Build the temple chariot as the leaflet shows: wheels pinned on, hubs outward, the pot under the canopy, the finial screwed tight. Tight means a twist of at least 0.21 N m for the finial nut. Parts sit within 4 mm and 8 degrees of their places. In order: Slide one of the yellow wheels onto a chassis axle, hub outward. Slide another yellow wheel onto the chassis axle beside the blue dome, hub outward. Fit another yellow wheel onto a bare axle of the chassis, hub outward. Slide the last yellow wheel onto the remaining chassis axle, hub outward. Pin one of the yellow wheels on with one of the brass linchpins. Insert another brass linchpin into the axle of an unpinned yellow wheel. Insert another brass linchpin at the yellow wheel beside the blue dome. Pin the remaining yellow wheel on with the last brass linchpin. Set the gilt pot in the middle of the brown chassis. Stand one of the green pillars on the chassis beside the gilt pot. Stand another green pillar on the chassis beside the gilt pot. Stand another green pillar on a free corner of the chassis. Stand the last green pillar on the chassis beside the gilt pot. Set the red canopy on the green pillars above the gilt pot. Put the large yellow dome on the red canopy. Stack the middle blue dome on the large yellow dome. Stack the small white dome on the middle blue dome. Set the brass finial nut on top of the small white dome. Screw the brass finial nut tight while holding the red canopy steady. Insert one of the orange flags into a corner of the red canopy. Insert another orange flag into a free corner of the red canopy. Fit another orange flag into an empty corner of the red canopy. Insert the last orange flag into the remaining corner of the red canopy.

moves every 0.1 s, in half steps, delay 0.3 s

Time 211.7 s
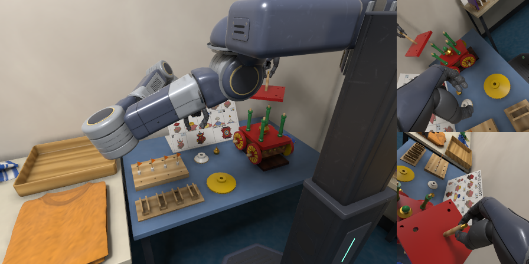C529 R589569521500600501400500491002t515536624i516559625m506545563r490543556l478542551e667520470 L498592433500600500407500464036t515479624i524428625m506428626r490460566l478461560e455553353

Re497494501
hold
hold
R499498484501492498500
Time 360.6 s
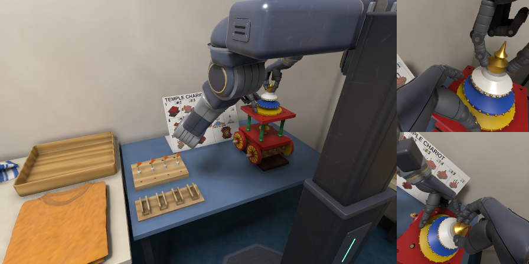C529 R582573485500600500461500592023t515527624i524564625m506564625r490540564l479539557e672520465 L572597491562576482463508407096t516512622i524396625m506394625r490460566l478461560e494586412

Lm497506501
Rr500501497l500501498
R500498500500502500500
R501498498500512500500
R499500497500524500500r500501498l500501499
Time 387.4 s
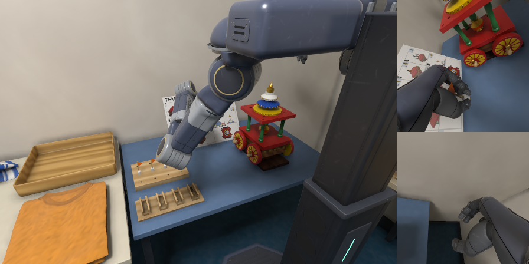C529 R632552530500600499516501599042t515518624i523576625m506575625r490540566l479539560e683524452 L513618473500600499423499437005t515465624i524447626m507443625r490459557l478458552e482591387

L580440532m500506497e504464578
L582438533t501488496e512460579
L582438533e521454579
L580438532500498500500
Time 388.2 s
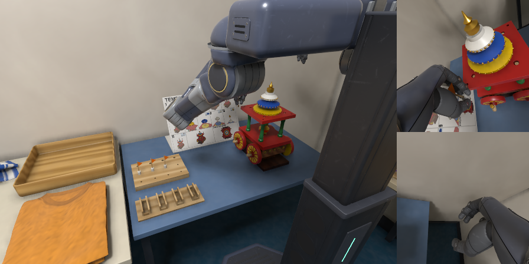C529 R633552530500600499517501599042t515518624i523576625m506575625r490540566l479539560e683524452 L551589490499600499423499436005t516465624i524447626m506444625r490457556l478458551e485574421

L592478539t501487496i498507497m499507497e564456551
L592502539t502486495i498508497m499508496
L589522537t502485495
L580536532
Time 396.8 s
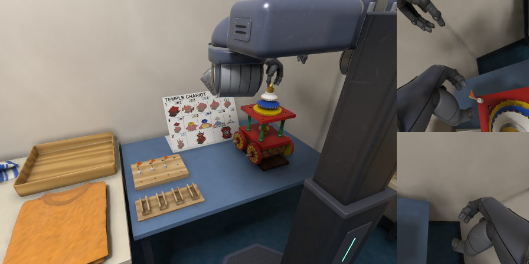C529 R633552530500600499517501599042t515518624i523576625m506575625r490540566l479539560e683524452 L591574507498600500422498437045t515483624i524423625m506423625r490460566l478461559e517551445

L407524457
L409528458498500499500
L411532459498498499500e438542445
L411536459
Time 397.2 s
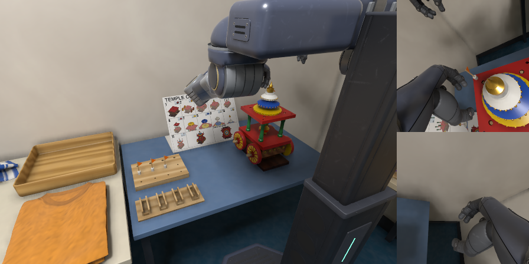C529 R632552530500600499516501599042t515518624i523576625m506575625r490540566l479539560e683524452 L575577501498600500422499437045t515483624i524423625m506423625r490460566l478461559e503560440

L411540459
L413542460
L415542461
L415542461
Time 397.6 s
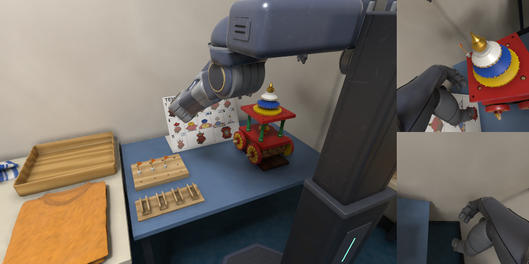C529 R633552530500600499516501599042t515518624i523576625m506575625r490540566l479539560e683524452 L553585491499600500423499436045t515483624i524423625m506423625r490460566l478461559e489570427

L415542461e475532428
L414542462500498500500e480530428
L414542462
L415542461
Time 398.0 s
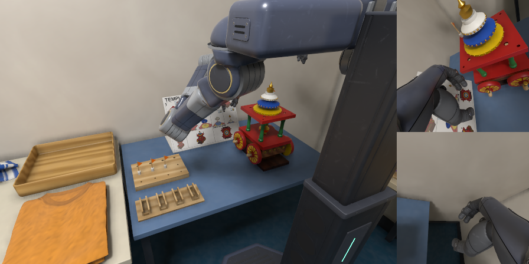C529 R632552530500600499516501599042t515518624i523576625m506575625r490540566l479539560e683524452 L534594483499600500423499436045t515483624i524423625m506423625r490460566l478461559e482580411

L413542460
L413544460
L415544461
L415542461e500508453
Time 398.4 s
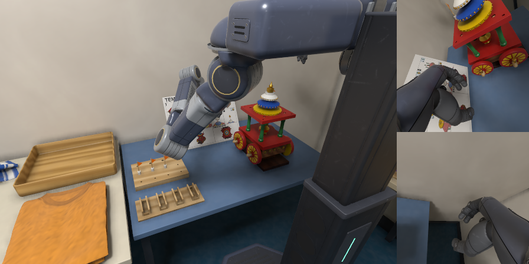C529 R632552530500600499516501599042t515518624i523576625m506575625r490540566l479539560e683524452 L515604474499600500423500436045t515483624i524423625m506423625r490460566l478461559e480587395

L414542462500498500500
L414542462
L415542461
L416542461
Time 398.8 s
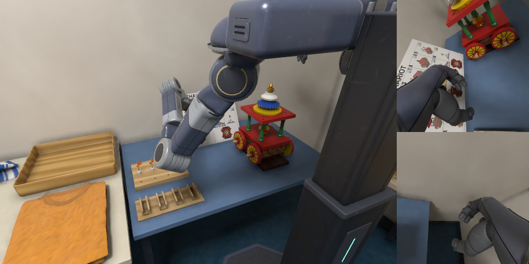C529 R632552530500600499516501599042t515518624i523576625m506575625r490540566l479539560e683524452 L496614466499600500423500436045t515483624i524423625m506423625r490460566l478461559e481591383

L416542461
L416540461
L424538465e479486488
L440530473500498500500
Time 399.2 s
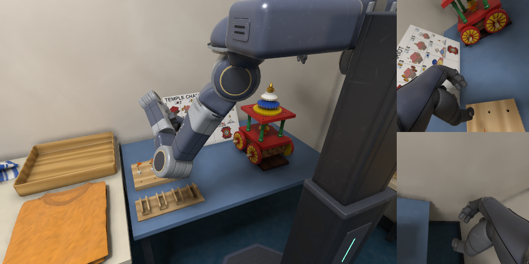C529 R632552530500600499516501599042t515518624i523576625m506575625r490540566l479539560e683524452 L478623458500600500424500435045t515483624i524423625m506423625r490460566l478461559e482592376

L459520480
L478508489
hold
hold
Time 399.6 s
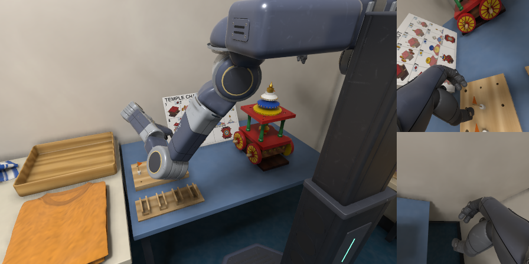C529 R632552530500600499516501599042t515518624i523576625m506575625r490540566l479539560e683524452 L462631452500600500424500435045t515483624i524423625m506423625r490460566l478461559e479590373

hold
hold
L501500498
L503500499
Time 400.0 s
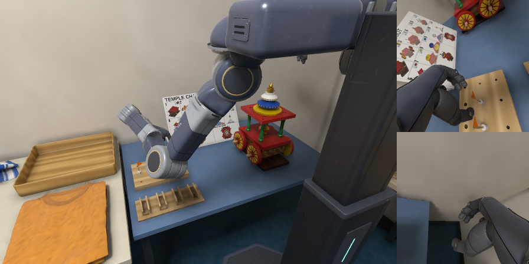C529 R632552530500600499517501599042t515518624i523576625m506575625r490540566l479539560e683524452 L461632451500600500424500434045t515483624i524423625m506423625r490460566l478461559e478589372

L503500499
L503500499
hold
hold
hold
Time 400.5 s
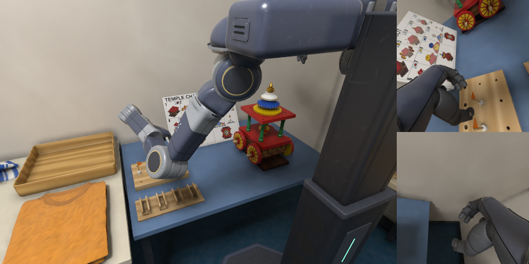C529 R632552530500600499516501599042t515518624i523576625m506575625r490540566l479539560e683524452 L461632451500600500424500434045t515483624i524423625m506423625r490460566l478461559e478589372

L500520496500502500500
L500542496500504500500
L501554498
L498558499
L501556498
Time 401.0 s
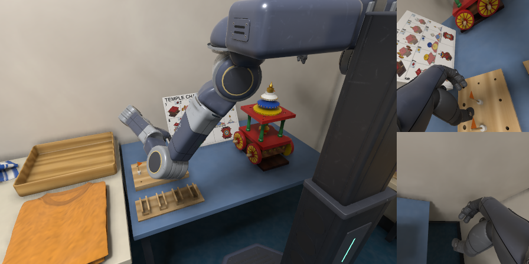C529 R632552530500600499516501599042t515518624i523576625m506575625r490540566l479539560e683524452 L461635451500600500424500435045t515483624i524423625m506423625r490460566l478461559e479590373

L502550496
L499538497
L498528499
L501514498
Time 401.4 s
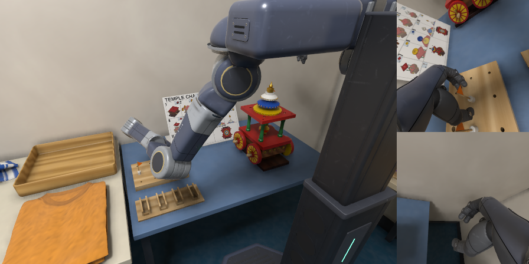C529 R632552530500600499516501599042t515518624i523576625m506575625r490540566l479539560e683524452 L461648451500600500423500436045t515483624i524423625m506423625r490460566l478461559e481591374

L501504498500500500500
hold
hold
hold
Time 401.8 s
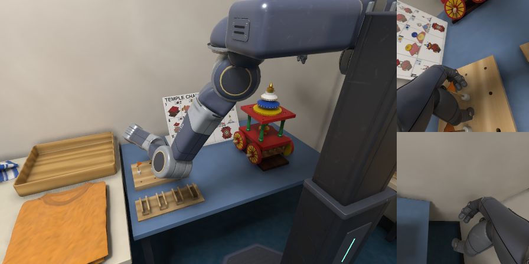C529 R632552530500600499516501599042t515518624i523576625m506575625r490540566l479539560e683524452 L461653451500600500423500436045t515483624i524423625m506423625r490460566l478461559e482591375

hold
hold
L499498497
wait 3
Lt500496500i500505500m500505500
hold
Lt500496500i500505500
Lt500497500i500505500m500505500
Lt500497500i500504500
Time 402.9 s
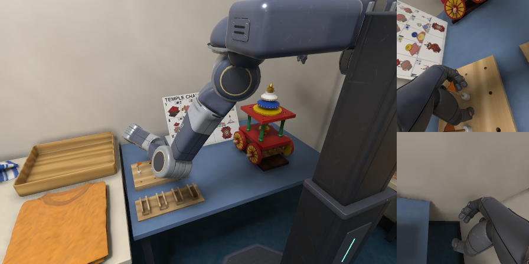C529 R632552530500600499516501599042t515518624i523576625m506575625r490540566l479539560e683524452 L461653451500600500423500436041t515482624i524426625m506426625r490460566l478461559e482591375

Lt500497500i500505500m500505500
Lt500496500i500505500m500505500
Lt500496500i500505500m500505500
Lt500496500i500505500m500505500
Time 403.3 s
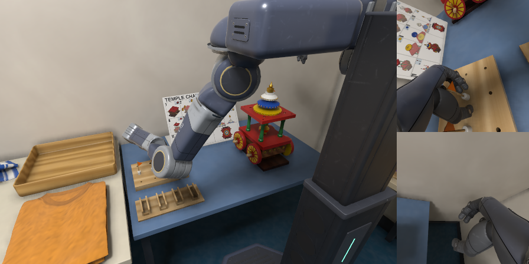C529 R632552530500600499516501599042t515518624i523576625m506575625r490540566l479539560e683524452 L461653451500600500423500436031t515478624i524432625m506431625r490460566l478461559e482591375

Lt500496500i500505500m500505500
Lt500496500i500505500m500505500
Lt500496500i500505500m500505500
Lt500496500i500505500m500505500
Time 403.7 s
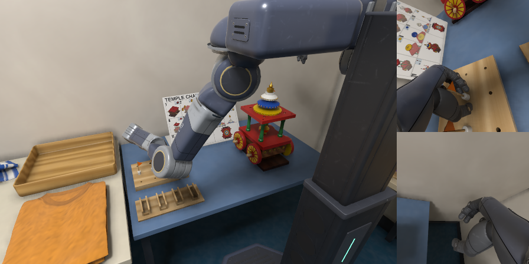C529 R632552530500600499516501599042t515518624i523576625m506575625r490540566l479539560e683524452 L461653451500600500423500436021t515473624i524438625m506438625r490460566l478461559e482591375

Lt500496500i500505500m500505500
Lt500496500i500506500m500499500
Lt500496500i500500499
Lt500497499i499503499m500503499
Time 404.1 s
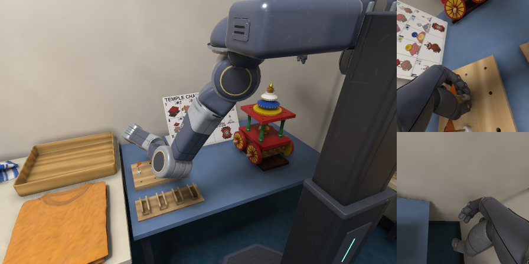C529 R632552530500600499516501599042t515518624i523576625m506575625r490540566l479539560e683524452 L461653451500600500423500436011t515469624i524444626m506443626r490460566l478461559e481591375

Lt501492498i498505498m500507498r500500498l501500498
Lt501489496i498508497m499509497r500500497
Lm499507497l501499497
L501486498t501488496m499508496r500500497
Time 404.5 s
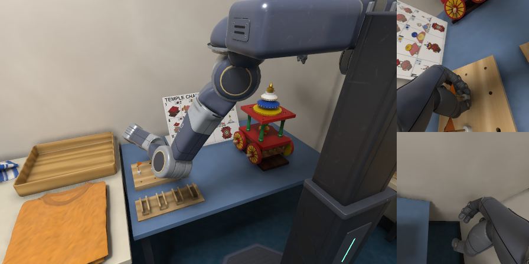C529 R632552530500600499516501599042t515518624i523576625m506575625r490540566l479539560e683524452 L461653451500600500423500436008t515466624i524445626m507443626r490460566l478461559e482591375

L501464498t501487496r500500497l501500498
L517448502l500500498e497500488
L544444506r500500497l500500498e510506485
L567444508l500500498
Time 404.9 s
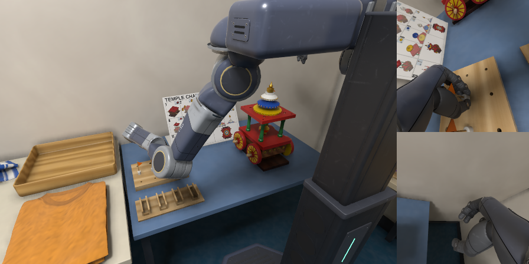C529 R632552530500600499517501599042t515518624i523576625m506575625r490540566l479539560e683524452 L461651451500600500423500436005t515466624i524447625m506444625r490459562l479460556e482591375

L580442510t501486495i498507497m500508496r500499497l500499498
L586442511l500499498
L586442511t501485495m500509496r500499498l500499498
L586442511i499508497
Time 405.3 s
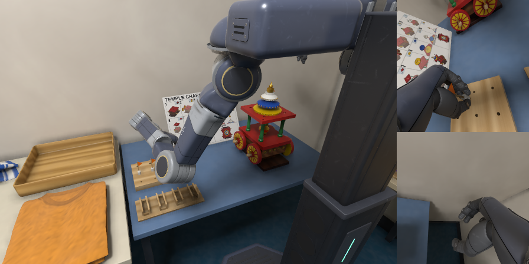C529 R632552530500600499516501599042t515518624i523576625m506575625r490540566l479539560e683524452 L472638453500600500423500436005t515465624i524447625m506444625r490460559l479460554e484593372

L586442511e507504508
L585442513r499499499l500499499
L583442512
L584442510
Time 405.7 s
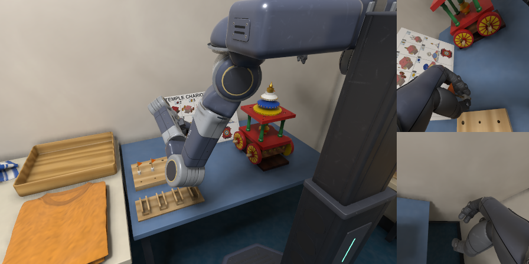C529 R632552530500600499517501599042t515518624i523576625m506575625r490540566l479539560e683524452 L491625455500600500423500436005t515465624i524447625m507444626r490459557l478459552e491596372

L584442510
L584442510
L586442511
L583442512
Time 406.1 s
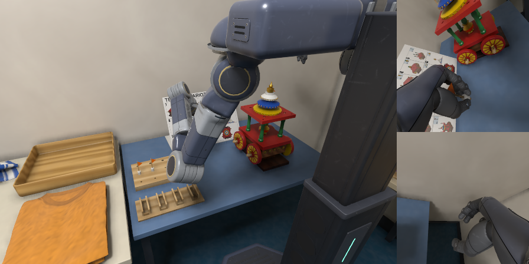C529 R632552530500600499517501599042t515518624i523576625m506575625r490540566l479539560e683524452 L510613458500600500423499436005t515465624i524448625m507444626r490458556l478458551e491596376

L583442512
L584442510t502485495i498506498m499510495r500499499e479468574
L584442510
L584442510
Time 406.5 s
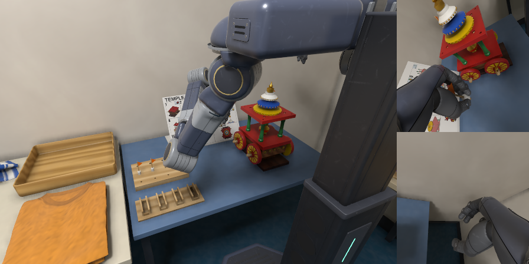C529 R632552530500600499517501599042t515518624i523576625m506575625r490540566l479539560e683524452 L529600461499600500423499436005t515465624i524448625m507444626r490458556l478458551e487593386

L586442511
L584442510
L584442510
L584440510
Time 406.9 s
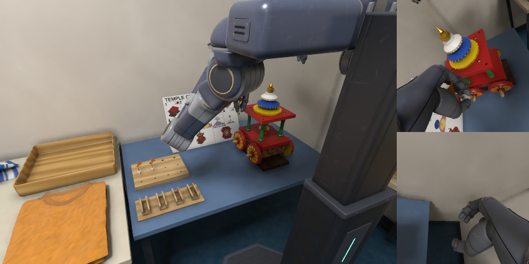C529 R632552530500600499517501599042t515518624i523576625m506575625r490540566l479539560e683524452 L548587464499600500423499436005t516465624i524447625m507444626r490457556l478458551e484586405

L584440510
L584446510e551440569
L587452509
L589478510
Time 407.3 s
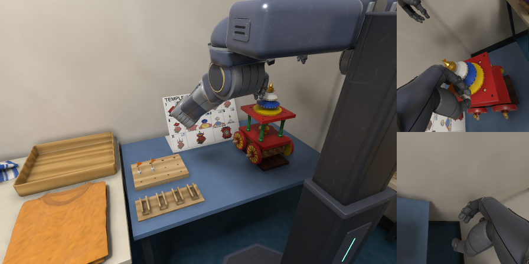C529 R633552530500600499517501599042t515518624i523576625m506575625r490540566l479539560e683524452 L567574467500600499423499436005t516465624i524447625m507444626r490457556l478458551e491574425

L589516510
L582548509
L576566508
L565570507
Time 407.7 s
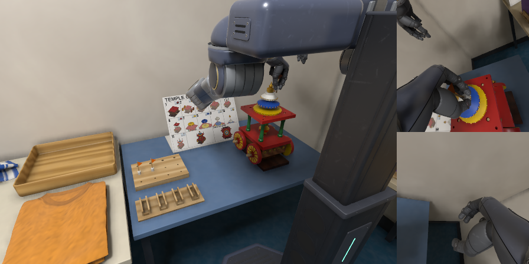C529 R633552530500600499517501599042t515518624i523576625m506575625r490540566l479539560e683524452 L587567470500600499423499436005t516465624i524447625m507444626r490457556l478458551e504563438

L553568506e526520493
L536562504
L515552501
L504534497
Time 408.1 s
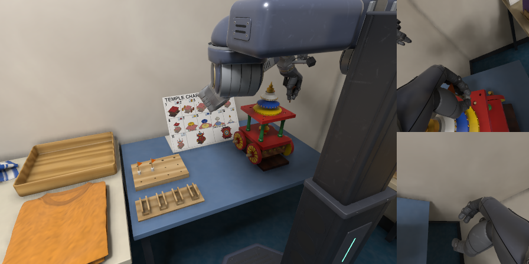C529 R633552530500600499517501599042t515518624i523576625m506575625r490540566l479539560e683524452 L603581472500600499423499436005t516465624i524447625m507444626r490457556l478458551e515566439

L497514496t502486495m498511494
hold
hold
hold
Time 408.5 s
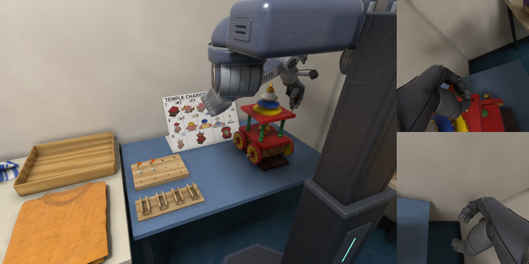C529 R633552530500600499516501599042t515518624i523576625m506575625r490540566l479539560e683524452 L607590473500600499423499436005t516465624i524447625m507444626r490457556l478458551e517569437

L499500497
L499504497502502501500
L501506498502504501500
L501506498500504500500
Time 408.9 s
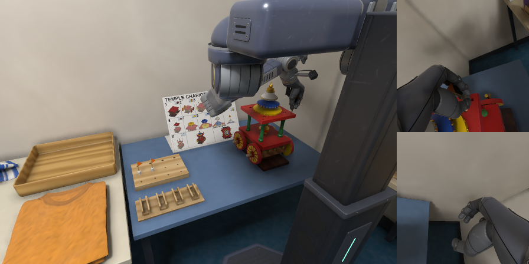C529 R633552530500600499516501599042t515518624i523576625m506575625r490540566l479539560e683524452 L607590473500600500423500436004t517465623i524447625m505445625r490457556l478458551e517570436

L499506497499504502500
L499506497
L500504496t500487495
L499506497
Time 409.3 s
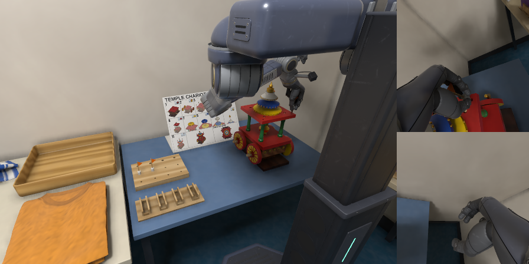C529 R633552530500600499517501599042t515518624i523576625m506575625r490540566l479539560e683524452 L607592473499600500422500438004t517465623i524447625m505445625r490457556l478458551e517570436

L499506497
hold
L497502496
L499502497t499487496
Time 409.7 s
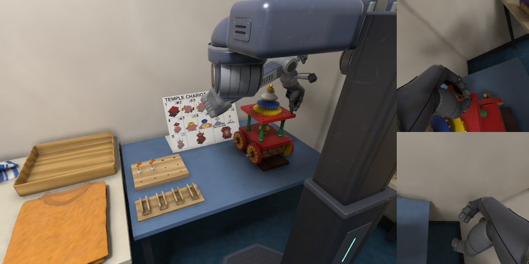C529 R633552530500600499517501599042t515518624i523576625m506575625r490540566l479539560e683524452 L607593473499600500421499438004t517465623i524447625m505445625r490457556l478458551e517570436

L499504497
L499506497
L497510496
L497510496
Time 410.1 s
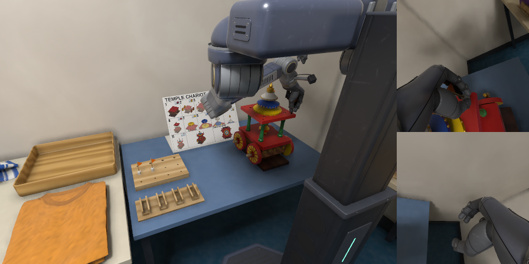C529 R632552530500600499516501599042t515518624i523576625m506575625r490540566l479539560e683524452 L607594473499600500421499438004t516465623i524447625m505445625r490457556l478458551e517571436

L499506497
hold
hold
Lt499490497i498505498m501507496
